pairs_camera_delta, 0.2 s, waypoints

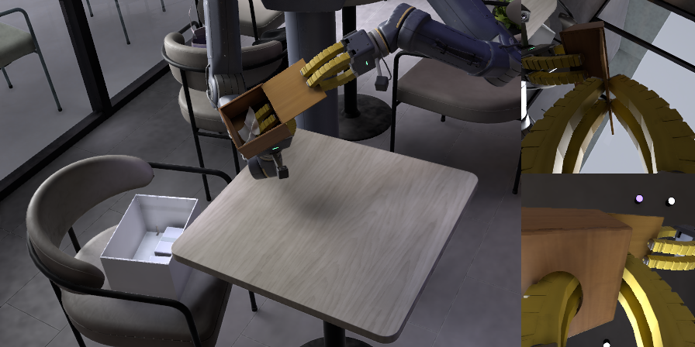R 38 -142 1441, 11 -46 -88, 91 -31 28, 2. L 100 -197 1401, -88 46 11, -27 -30 -92, 1. Camera 1096, -10 -78 -62

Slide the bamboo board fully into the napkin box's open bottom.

R: position x=+0 y=+0 z=+0 rotation rx=+0.0 ry=-0.1 rz=+0.1 grip=-2 | L: position x=-1 y=+0 z=-1 rotation rx=-0.3 ry=+0.5 rz=+0.2 grip=-1
